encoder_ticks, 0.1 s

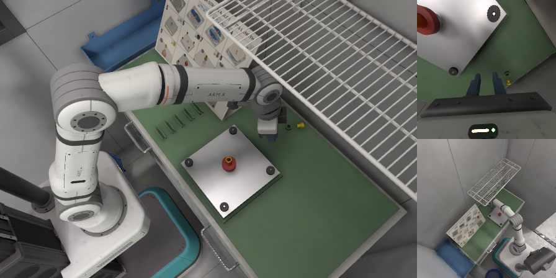R joints 17 22 96 -6 52 31, 595 -184 103, 13 -13 -98, 71 71 0, 27. Torso joints 358. Base. Camera 262 -434 868, 21 41 -89, 80 -60 -9
2242,2299,3143,1978,2644,2404,27,358,0,0,2048

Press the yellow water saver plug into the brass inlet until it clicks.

2228,2365,3080,1966,2585,2343,27,358,0,0,2048
